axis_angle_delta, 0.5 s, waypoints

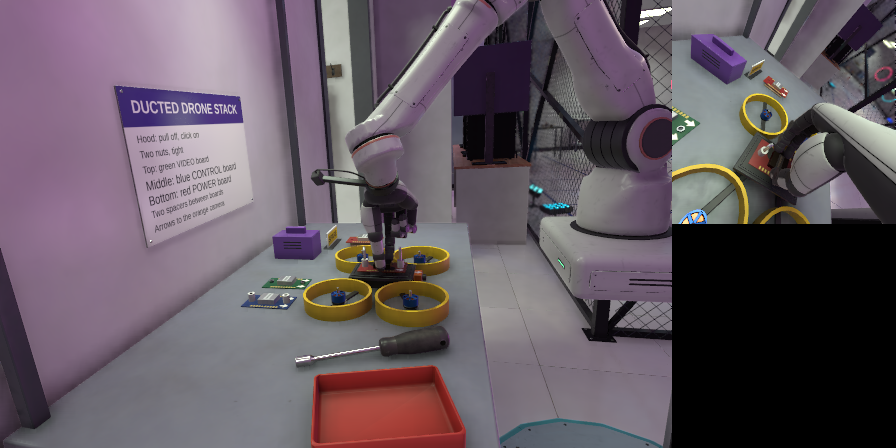R 533 69 921, -1 -3 -100, 1 -100 3, 27, tips 21 40 177, 34 88 178, 9 88 178, -14 58 85, -30 58 76. Base. Camera 383 887 1215, 28 -93 -25, -96 -27 -8

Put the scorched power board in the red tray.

position: 0.0 0.1 1.5; gripper: 1.0; thumb: 0.3 3.2 -1.0; index: -0.2 -1.6 -0.5; middle: 0.0 -1.4 -0.6; ring: -0.1 0.2 -0.4; little: 0.0 0.2 -0.4
base: 0.0 0.0 0.0
